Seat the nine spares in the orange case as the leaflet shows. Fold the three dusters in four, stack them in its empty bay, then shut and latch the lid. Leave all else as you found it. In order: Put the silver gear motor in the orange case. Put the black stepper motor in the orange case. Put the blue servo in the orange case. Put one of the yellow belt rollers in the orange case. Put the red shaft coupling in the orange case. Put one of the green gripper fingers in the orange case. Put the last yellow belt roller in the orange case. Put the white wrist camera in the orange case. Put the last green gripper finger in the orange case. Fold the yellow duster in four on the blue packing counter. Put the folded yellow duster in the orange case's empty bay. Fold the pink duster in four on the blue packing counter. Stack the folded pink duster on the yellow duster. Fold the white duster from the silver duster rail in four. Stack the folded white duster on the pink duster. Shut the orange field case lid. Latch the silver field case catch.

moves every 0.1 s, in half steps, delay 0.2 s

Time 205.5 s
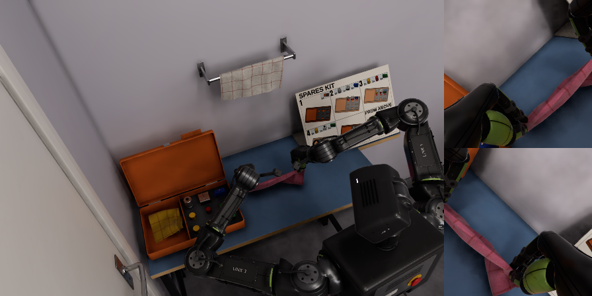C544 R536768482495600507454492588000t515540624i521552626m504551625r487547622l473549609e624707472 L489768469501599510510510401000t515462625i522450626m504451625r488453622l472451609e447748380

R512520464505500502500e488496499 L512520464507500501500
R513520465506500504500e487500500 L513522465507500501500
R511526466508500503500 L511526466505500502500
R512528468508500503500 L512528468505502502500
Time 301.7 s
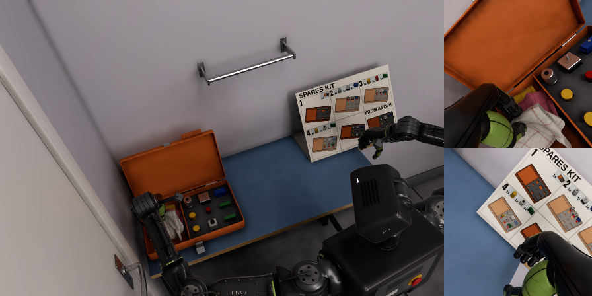C544 R604763490495600504454494589046t515517624i521577625m504577625r488578622l472580609e689738444 L406761436500600495522495403000t515461623i521446625m505447624r487451622l473449610e443743355

L495520531500498500500
L493522532502498499500
L492522530
L493522528
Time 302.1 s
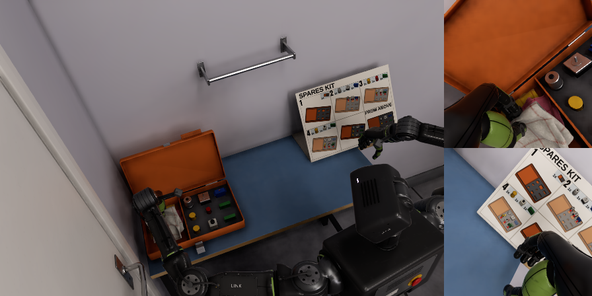C544 R604764490495600504454494589046t515517624i521577625m504577625r488578622l472580609e689737444 L405766443501600494523494403000t515461623i521446625m505447624r487451622l473449610e443743362

L494522525502498499500
L495524522504498500500
L496526520504498500500
L495526518504498500500
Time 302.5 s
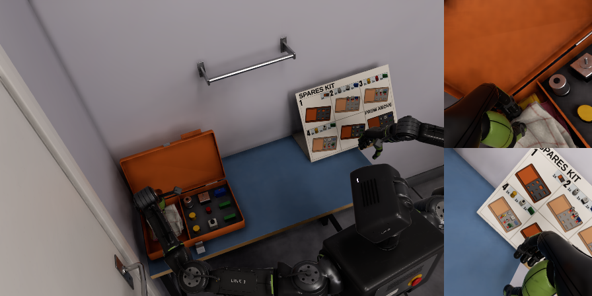C544 R604764490495600504454494589046t515517624i521577625m504577625r488578622l472580609e689737444 L403771449502600495524495403000t515461623i521446625m505447624r487451622l473449610e444745368

L495526518504498500500
L495524518504500500500
L496520515504500500500
L499514512
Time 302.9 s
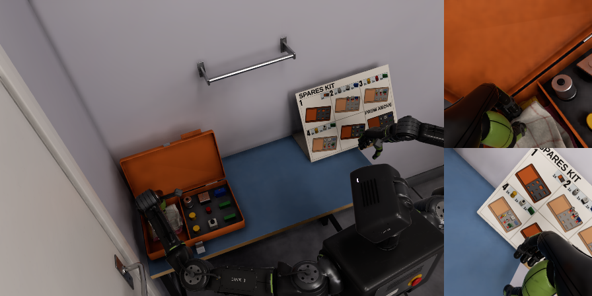C544 R604764490495600504454494589046t515517624i521577625m504577625r488578622l472580609e689737444 L401777454502600498525498403000t515461623i521446625m505447624r487451622l473449610e444747371

hold
hold
hold
hold
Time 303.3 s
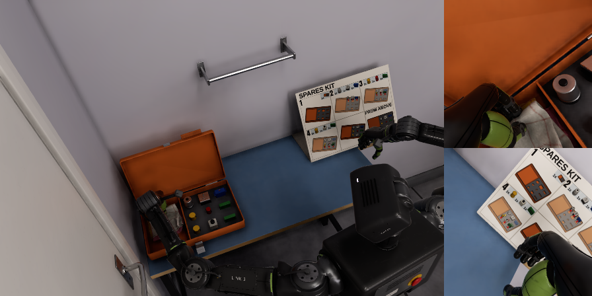C544 R604764490495600504454494589046t515517624i521577625m504577625r488578622l472580609e689737444 L401780456502600500525499403000t515460623i521446625m505447624r487451622l473449610e445749372

hold
L501498497
Lt501494498i500504499m499500500r500497500l499497500
L501498497t501504500i500495500m499492500r500489501l499492500
Lt500513501i500487500m500488500r500486500l499484500
Lt500515502i500486501m500488501r500483500l500487500
Lt500510502m500492501r500490499
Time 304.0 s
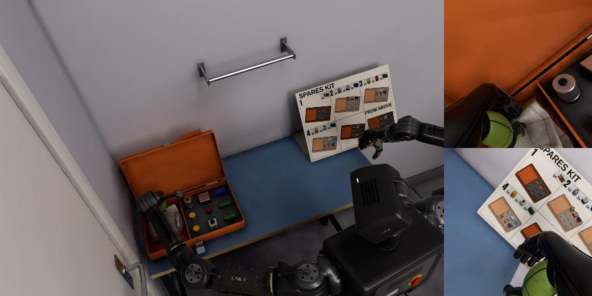C544 R604764490495600504454494589046t515517624i521577625m504577625r488578622l472580609e689737444 L401780456502600500525499403000t515461623i521446625m504446625r487449622l472447610e445749372

Lt500504501l501494499
Li500499500m500496501
L502498499m500496501
Lm500496501l500499500
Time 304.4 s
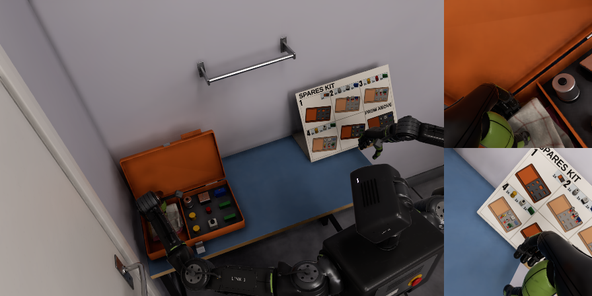C544 R604764490495600504454494589046t515517624i521577625m504577625r488578622l472580609e689737444 L401780455502600500525499403027t515475625i521432626m504434625r487432622l472432609e445749372

Lm500496501
L501496502
L501492502m500496500
L501486502
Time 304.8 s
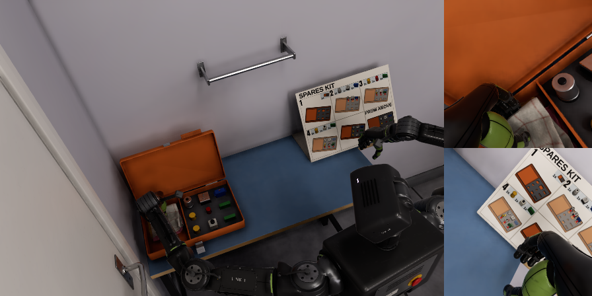C544 R604764490495600504454494589046t515517624i521577625m504577625r488578622l472580609e689737444 L401780455502600500525499403028t515475625i521432626m504433625r487431621l472429609e445749371

L500478500m500496500
L500470500
L502468499m500499500
L504468498m500502500
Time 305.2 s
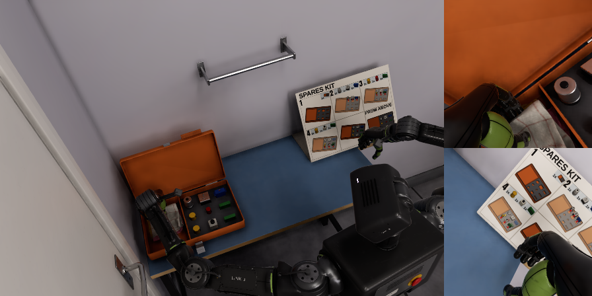C544 R604764490495600504454494589046t515517624i521577625m504577625r488578622l472580609e689737444 L401777456502600500525499403030t515475625i521432626m504429625r487431621l472429609e445748372

L506466495m500503500
L513466490498500501500
L520462482
L527462477498502501500
